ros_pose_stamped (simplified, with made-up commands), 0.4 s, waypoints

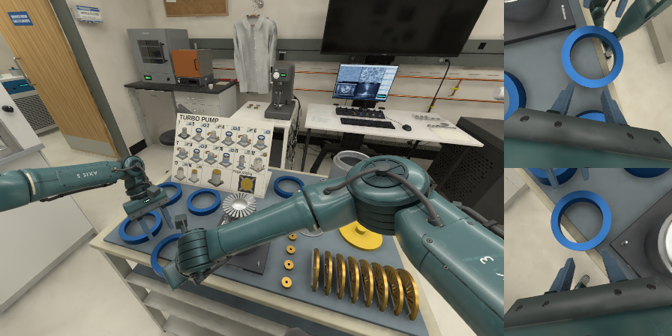R 338 228 61, 26 39 -88, 83 -56 0, 51. L 429 366 58, -26 -38 -89, -82 57 0, 50. Base. Head 11 34. Camera 117 18 548, 81 16 -57, 20 -98 0
right_pose: {position: {x: 0.3383, y: 0.2280, z: 0.0607}, orientation: {x: -0.858, y: -0.454, z: -0.212, w: 0.113}}
right_gripper: {position: 0.0507}
left_pose: {position: {x: 0.4287, y: 0.3660, z: 0.0583}, orientation: {x: 0.451, y: -0.860, z: 0.110, w: 0.211}}
left_gripper: {position: 0.0499}
base: {forward: 0.0000, left: 0.0000, turn_left: 0.000}
head: {pan: 0.200, tilt: 0.601}

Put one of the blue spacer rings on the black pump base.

right_pose: {position: {x: 0.3404, y: 0.2302, z: 0.0582}, orientation: {x: -0.858, y: -0.453, z: -0.213, w: 0.114}}
left_pose: {position: {x: 0.4332, y: 0.3675, z: 0.0561}, orientation: {x: 0.451, y: -0.860, z: 0.112, w: 0.210}}
base: {forward: -0.0002, left: 0.0002, turn_left: 0.000}
